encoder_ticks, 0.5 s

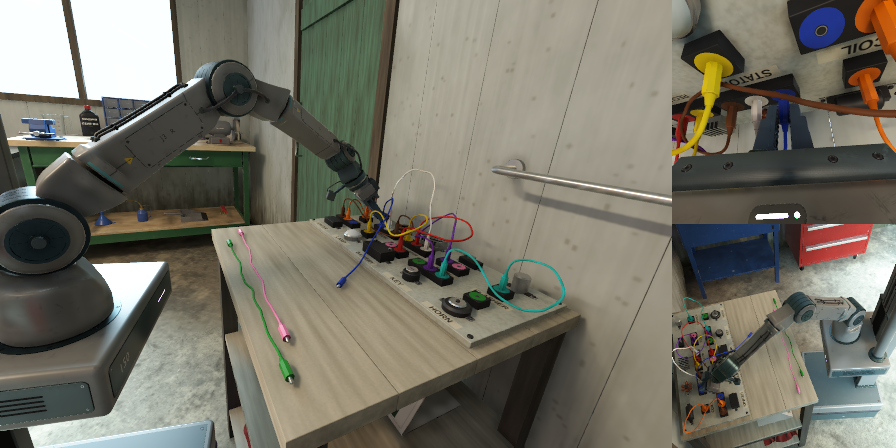R joints -30 47 1 71 -38 33 59, 745 312 60, 63 -2 -78, 3 100 0, 12. Torso joints 387. Base. Camera 386 -521 318, 24 92 -31, 97 -23 7
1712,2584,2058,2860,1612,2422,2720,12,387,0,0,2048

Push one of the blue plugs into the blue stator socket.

1707,2604,2048,2861,1607,2405,2733,0,386,0,0,2048
